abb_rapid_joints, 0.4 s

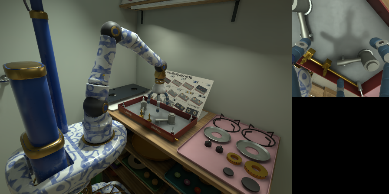R joints -24 16 -36 114 13 53 61, 455 -52 117, 2 1 -100, 17 -99 -1, 128, tips 0 -72 147, 63 35 147, -62 36 147. Torso joints 477. Base. Camera -228 -590 527, 67 64 -38, 70 -71 4
MoveAbsJ [-23.6,16.3,-36.4,113.7,13.0,52.8,60.7], vmax, fine, tool0;
g_MoveTo 127.8;
Set_thumb [0.0,-71.7,147.0];
Set_index [62.5,35.5,147.2];
Set_middle [-62.4,36.2,147.0];
Set_torso [476.6];
Set_base [0.0,0.0,0.0];

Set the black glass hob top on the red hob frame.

MoveAbsJ [-26.4,12.1,-28.6,117.5,8.8,50.4,41.0], vmax, fine, tool0;
g_MoveTo 128.8;
Set_thumb [0.0,-72.0,146.9];
Set_index [63.1,35.7,147.1];
Set_middle [-62.8,36.6,146.9];
